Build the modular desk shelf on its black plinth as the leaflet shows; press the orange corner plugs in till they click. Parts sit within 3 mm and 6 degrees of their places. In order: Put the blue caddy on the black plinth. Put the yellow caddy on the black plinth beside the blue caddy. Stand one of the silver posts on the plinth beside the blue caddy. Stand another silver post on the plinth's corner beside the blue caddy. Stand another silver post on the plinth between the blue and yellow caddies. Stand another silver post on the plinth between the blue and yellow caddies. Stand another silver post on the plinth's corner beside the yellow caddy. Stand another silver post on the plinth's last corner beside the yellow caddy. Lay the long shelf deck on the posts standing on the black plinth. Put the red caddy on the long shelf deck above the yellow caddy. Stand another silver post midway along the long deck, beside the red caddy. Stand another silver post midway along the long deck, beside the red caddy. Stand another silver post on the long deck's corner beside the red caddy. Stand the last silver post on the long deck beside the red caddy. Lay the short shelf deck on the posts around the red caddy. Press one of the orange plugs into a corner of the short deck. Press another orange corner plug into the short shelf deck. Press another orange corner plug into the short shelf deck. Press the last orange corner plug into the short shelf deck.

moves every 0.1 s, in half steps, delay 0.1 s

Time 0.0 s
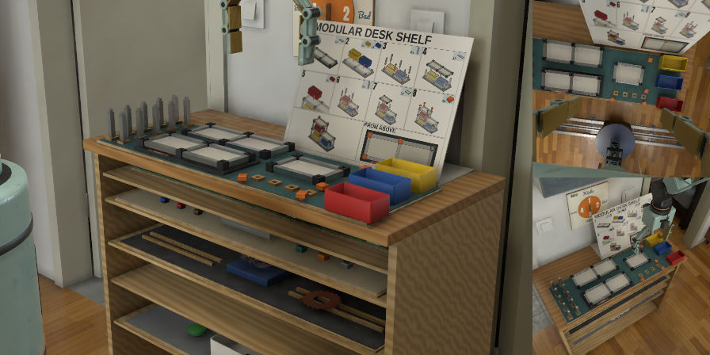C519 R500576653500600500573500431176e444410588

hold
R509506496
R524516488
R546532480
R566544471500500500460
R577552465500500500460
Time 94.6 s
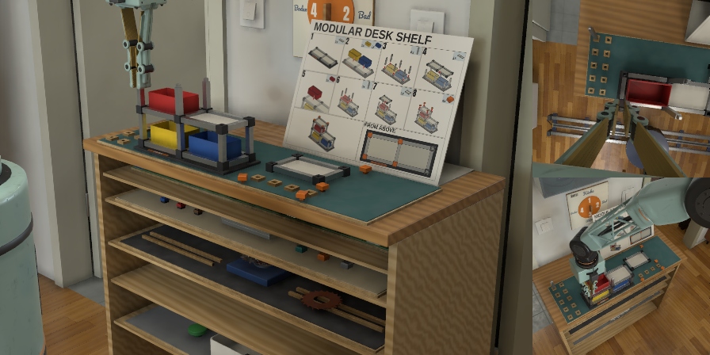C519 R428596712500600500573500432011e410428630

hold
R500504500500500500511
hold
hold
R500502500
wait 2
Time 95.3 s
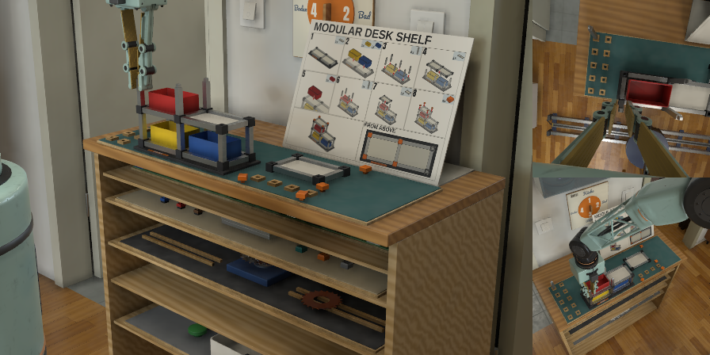C519 R428597712499600500573500432022e411429631

R500490500
R500470500
R501450506
R505438517
R509446538
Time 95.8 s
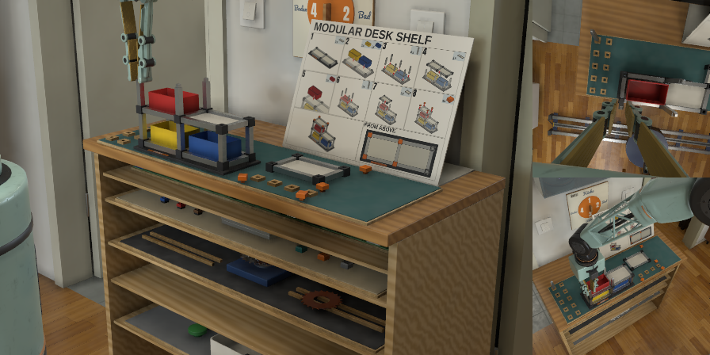C519 R429591712500600500573501432022e410426628

R516468568
R519502589
R516530594
R514548592
R516556590
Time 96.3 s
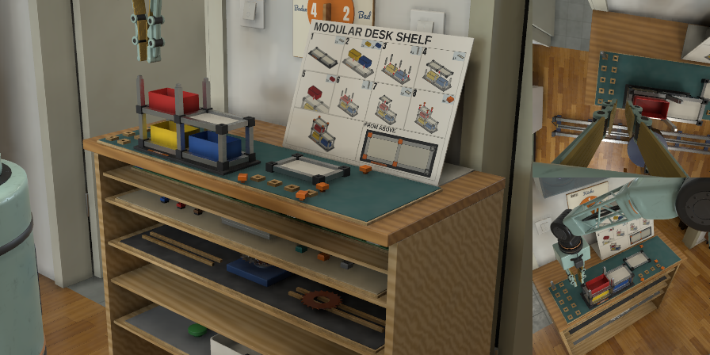C519 R432585730499600499573500432022e412434636

R518558591
R520554591
R522554591
R523554589
R520552583
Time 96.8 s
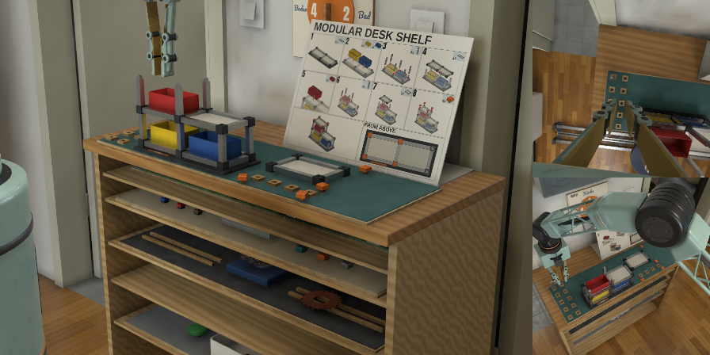C519 R437599753499600498573499432022e415457655

R518548572
R513540551
R507530528
R502520511
hold
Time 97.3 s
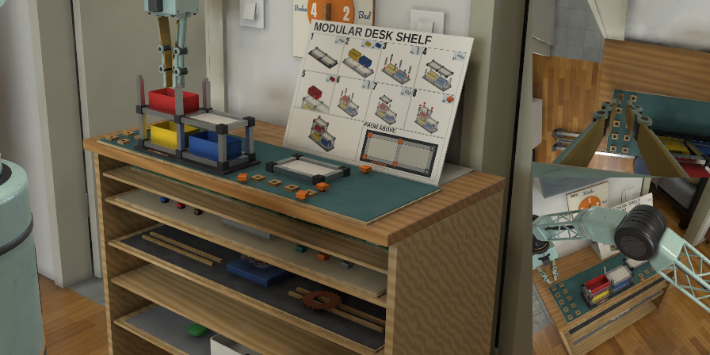C519 R441610769499600498573499432022e418476665

R500504500
R500502502502500498500
hold
R500500500
R502508498
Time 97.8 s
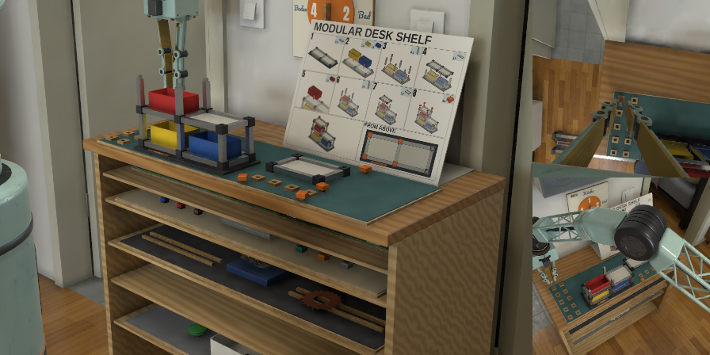C519 R441611770500600500573500432022e418476665

R500522500
R500536502
R500538500
R500532500
R500522500
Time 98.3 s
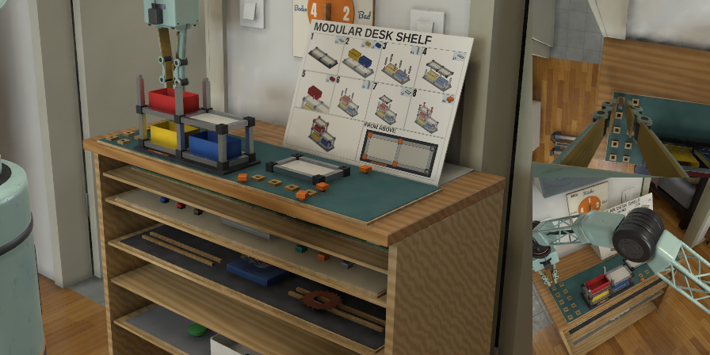C519 R441617770500600500573500432022e418479667

R500512500500500500478
R500508500
R500504500
hold
hold
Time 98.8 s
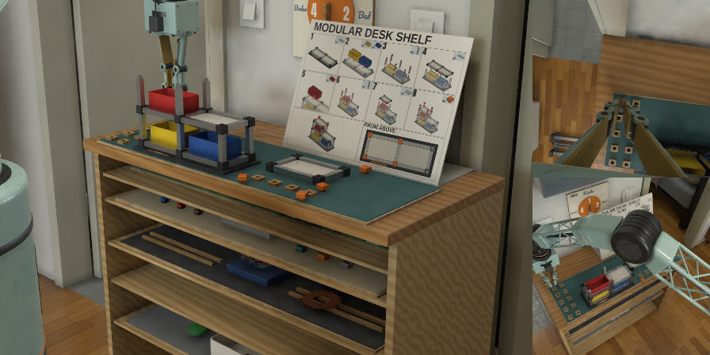C519 R441621770500600500573500432011e418481668

hold
hold
R500480500
R501458496
R501436472
R501428447
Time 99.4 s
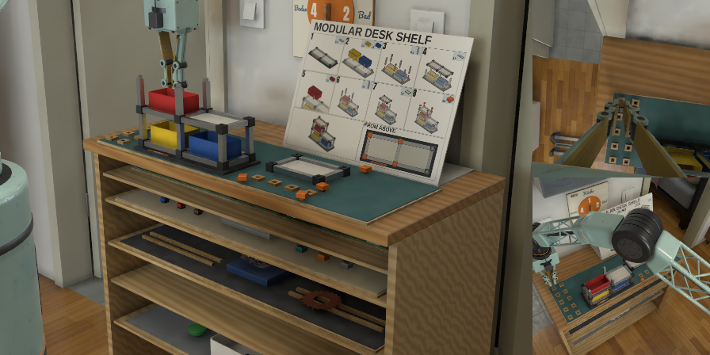C519 R441617769500600500573500432011e418478666

R503426429
R502430421
R503438415
R501440413
R502448409
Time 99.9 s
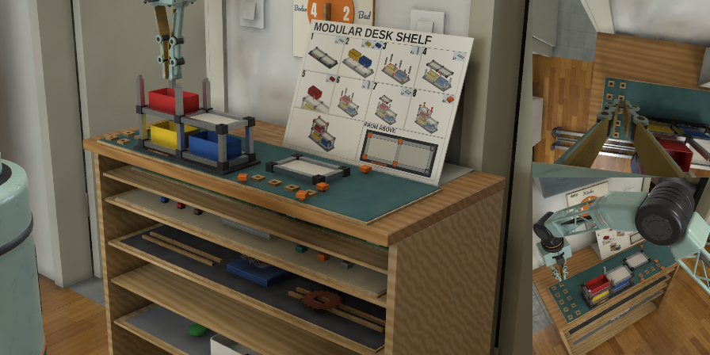C519 R442599751500600502573501432011e417453651

R502460409
R503480415
R502500431
R502516458
R502518480
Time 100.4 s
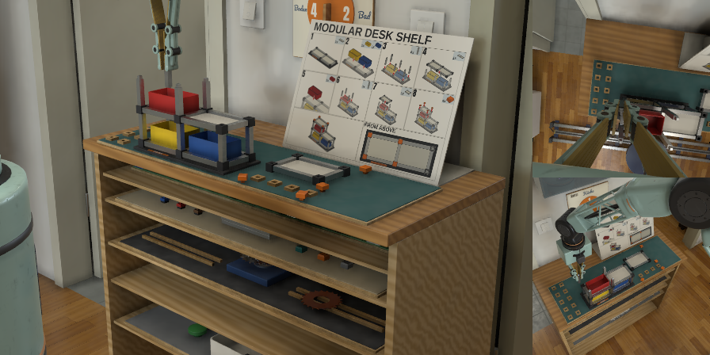C519 R442591729500600502573501432011e417435636

R501514496
R500506500
hold
hold
R500508500
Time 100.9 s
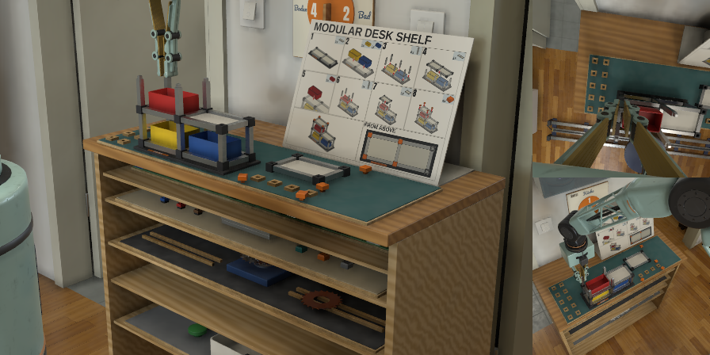C519 R442593726500600500573500432011e417436637

R500516500
R500520500
R500516500
R500508500
hold
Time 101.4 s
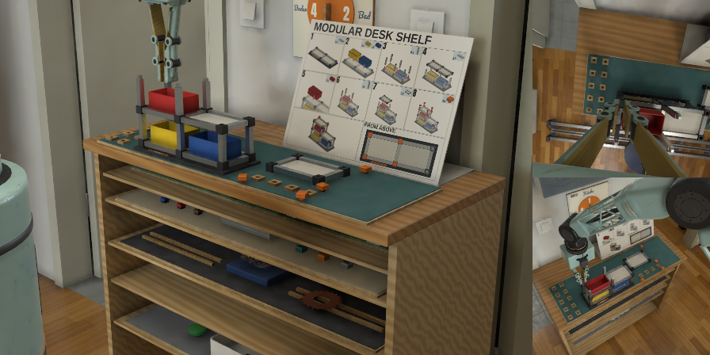C519 R442597726500600500573500432011e418438638

hold
hold
hold
hold
hold
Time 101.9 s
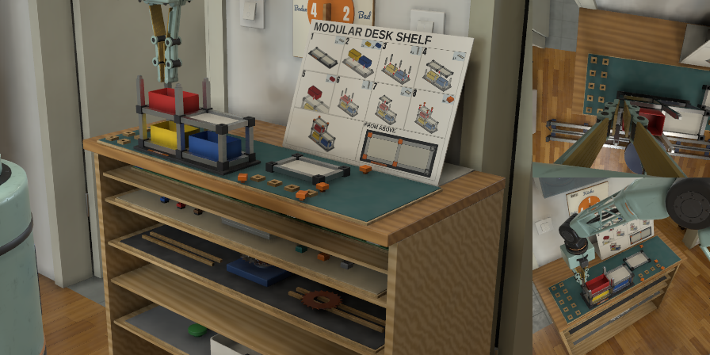C519 R442597726500600500573500432011e418437638

hold
hold
R500500500
hold
hold
hold
R500500500500500500511
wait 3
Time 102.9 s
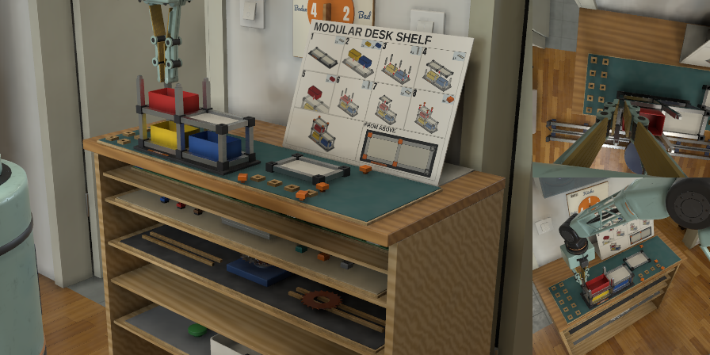C519 R442597726500600500573500432018e418437638

hold
hold
R500494500
R500476500
R502452498
R509426494
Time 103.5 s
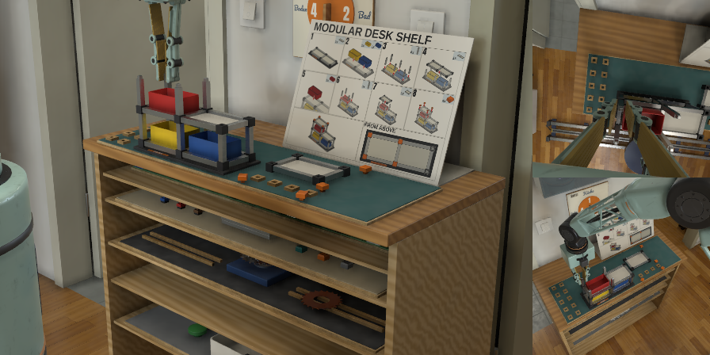C519 R442595726500600500573500432022e418436637

R524418482
R547432466
R567460453500500502540
R583490446500500502540
R590510443498500500540
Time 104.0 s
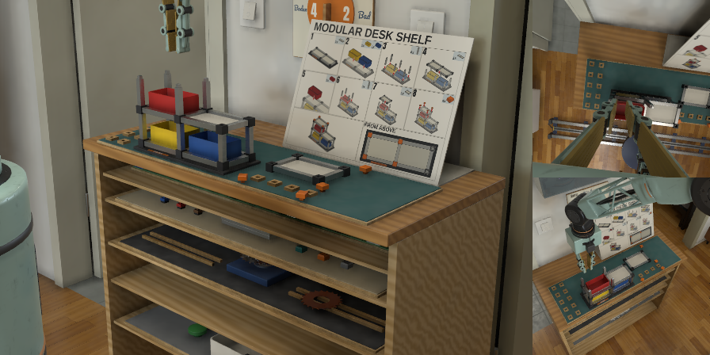C519 R451578720500600501573501432022e420427626

R591526445498500500540
R588536449498502498540
R586542448498502498540
R583546448498500498540
R581550447498500498540
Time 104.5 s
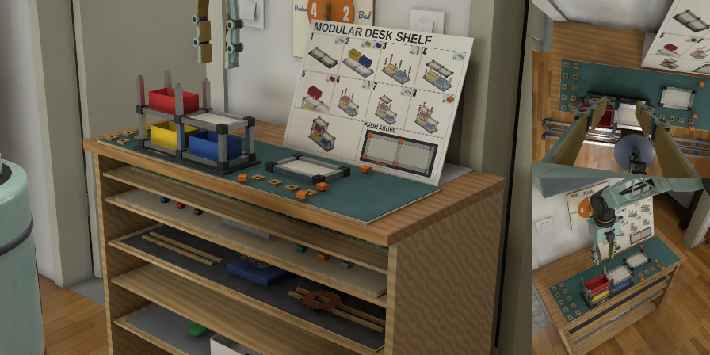C519 R475584706499600501572501431079e434427621

R577556447498500498540
R573558446498502498540
R573558444499502496532
R569562441
R564564440
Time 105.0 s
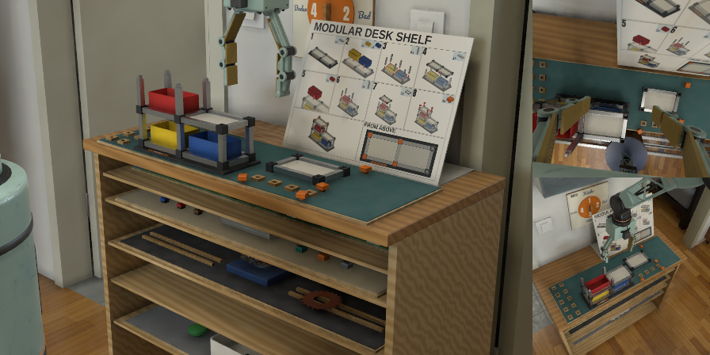C519 R495599691499600500572501431151e449433619

R561566442500500498500
R560566440
R560568440
R553566440
R546562449
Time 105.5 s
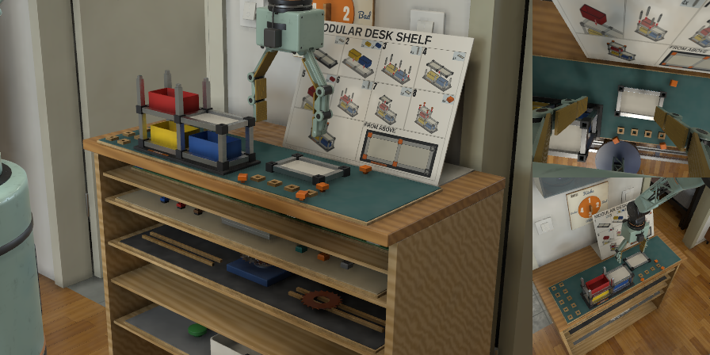C519 R512616675499600501572501431154e465441617

R536550460
R523536476
R510522488
R503512496
hold
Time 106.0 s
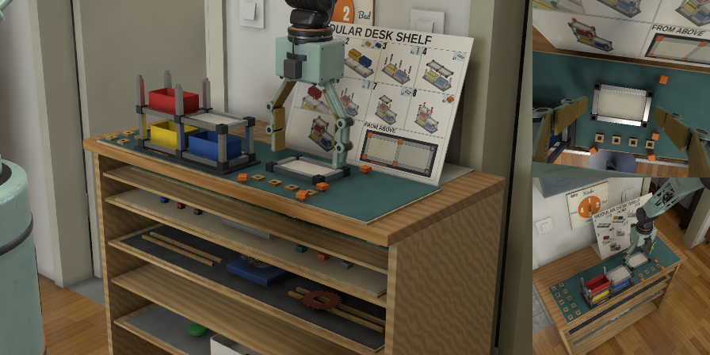C519 R520629666499600501572501431154e474447616

hold
R500508502
R500520500
R500526500
R500522500
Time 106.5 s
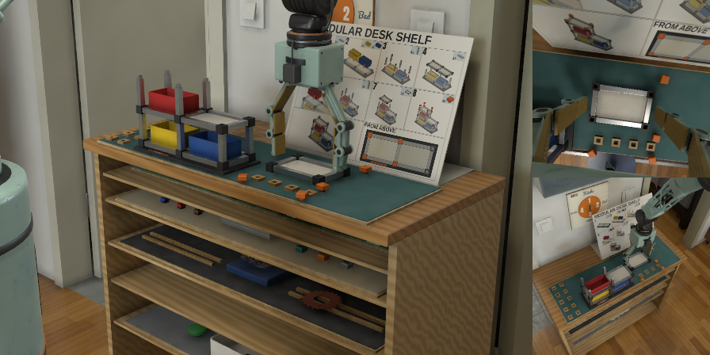C519 R520631666500600500572500431154e475449617

R498512500
hold
hold
R502500500500500500474
hold
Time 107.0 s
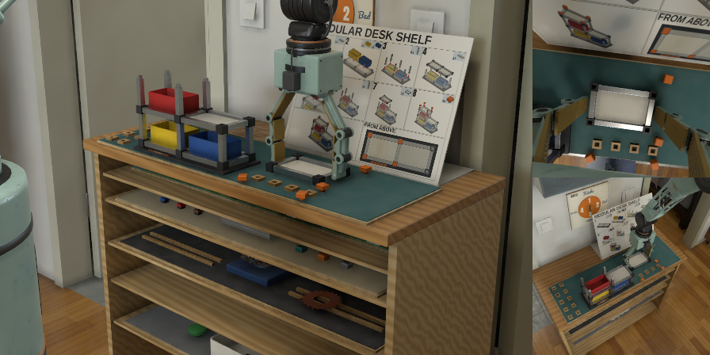C519 R520634666500600500572500431154e476451618

R500500500
hold
hold
hold
hold
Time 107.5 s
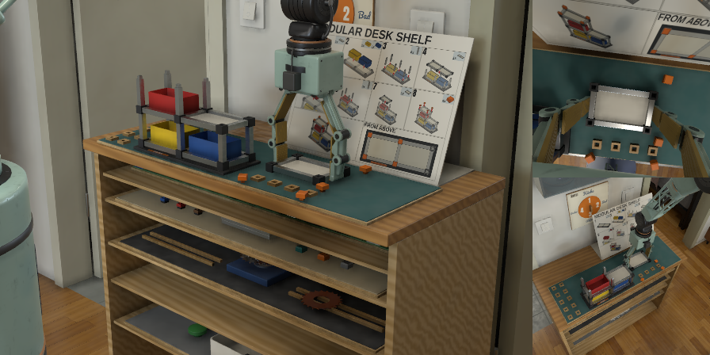C519 R520634666500600500572500431141e476451618

hold
R500478500
R500450500
R496416501
R493398505
R477394512
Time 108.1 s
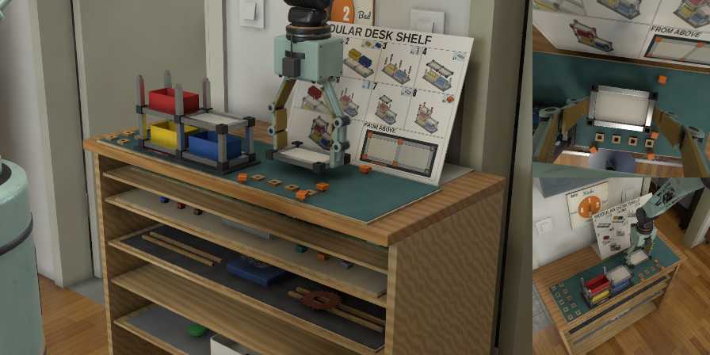C519 R520625666500600501572500431141e472444615

R462400522
R443414534
R429424542
R419438546
R412448549
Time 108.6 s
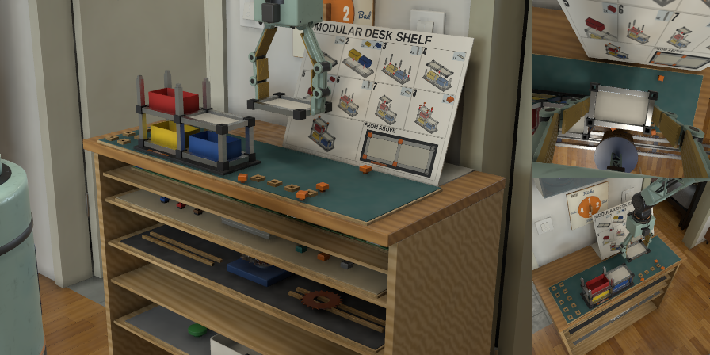C519 R508600673501600501572500431141e457429609

R409458553
R407464554
R405470554
R405474556502498502500
R405482556
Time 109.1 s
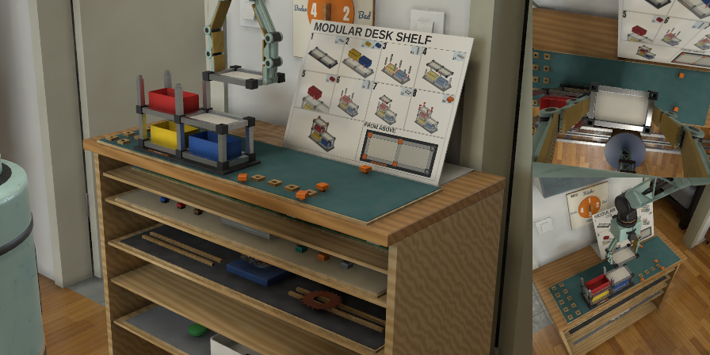C519 R484588687501600500572499431141e439423613

R403488556
R402498558
R405504556501498504500
R414510550
R427512542
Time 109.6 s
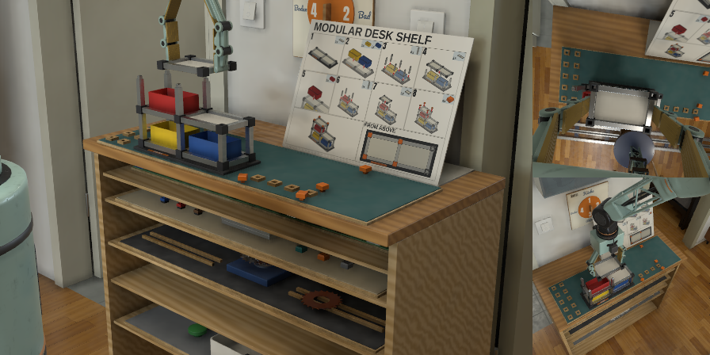C519 R459586702501600500573499431141e425423620

R450514528
R475516514502500502500
R491510504
hold
hold
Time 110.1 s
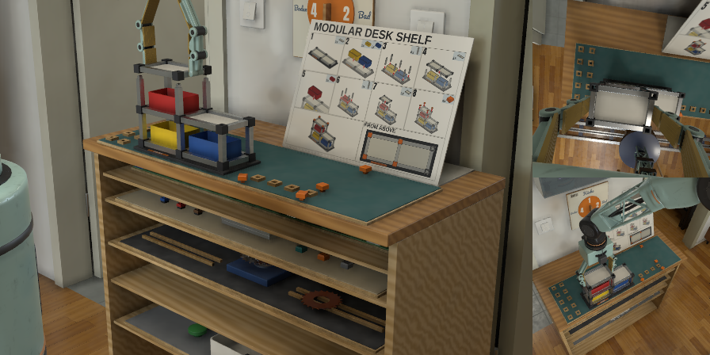C519 R447589708500600500573500432141e420425625

hold
R500508500
R500514500
R502516502
R500512500
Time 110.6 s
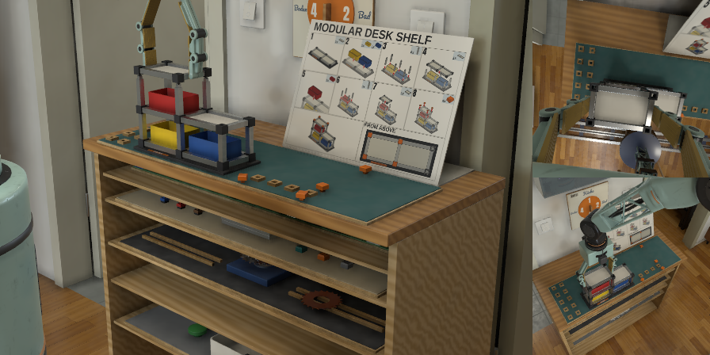C519 R447591708500600500573500432141e420426625

R500510500
R500508500
R500504500
hold
hold
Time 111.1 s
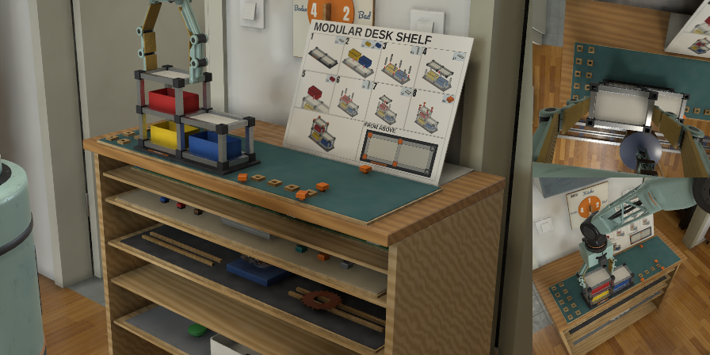C519 R447593708500600500573500432141e420427627

R500504500500500500510
hold
hold
hold
hold
hold
